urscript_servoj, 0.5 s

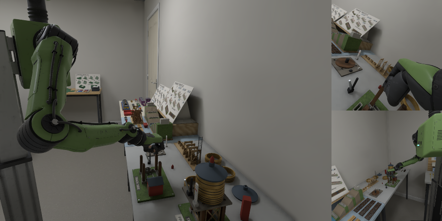R joints -32 43 114 -26 50, 391 -325 112, 34 6 -94, 93 -12 34, 0, tips 21 44 81, 17 49 125, 6 44 74, -10 40 66. Torso joints 830. Base. Camera -102 -921 524, 65 71 -26, 74 -67 3
servoj([-0.5578, 0.7469, 1.9877, -0.4483, 0.8760])
rq_move(255)
set_thumb([0.021, 0.044, 0.081])
set_index([0.017, 0.049, 0.125])
set_middle([0.006, 0.044, 0.074])
set_ring([-0.010, 0.040, 0.066])
set_torso([0.830])
set_base([0.000, 0.000, 0.0000])

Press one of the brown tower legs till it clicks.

servoj([-0.5841, 0.8171, 2.0295, -0.4492, 0.9148])
set_thumb([0.022, 0.045, 0.081])
set_index([0.016, 0.049, 0.125])
set_middle([0.006, 0.043, 0.075])
set_base([0.000, 0.000, -0.0003])
